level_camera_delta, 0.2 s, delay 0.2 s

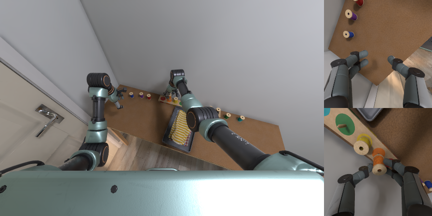R 64 649 556, -11 97 20, -88 0 -48, 21, tips 0 -18 145, 12 20 146, -12 20 147. L -263 560 418, 6 97 22, 25 20 -95, 44, tips 0 31 146, 12 -30 146, -12 -30 147. Base. Head 0 56. Camera 732, 0 83 56, 100 0 0

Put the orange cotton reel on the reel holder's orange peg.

R500510500500500500486t500512496i500489496m500492497 L500500500500500500500t500501500i500500500m500500500 B500500500
